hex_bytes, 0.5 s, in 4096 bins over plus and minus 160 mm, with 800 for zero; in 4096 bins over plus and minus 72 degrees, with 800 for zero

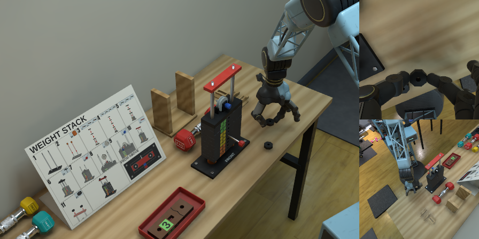R 288 1111 1253, 2 100 2, 93 -3 36, 29, tips 0 -29 175, 30 95 176, 0 24 177, -30 94 176. Camera 1186, -3 66 75, 100 4 0

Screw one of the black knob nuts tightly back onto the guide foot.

6E87132D28018067A5E7E800800800800800800800800800800800800
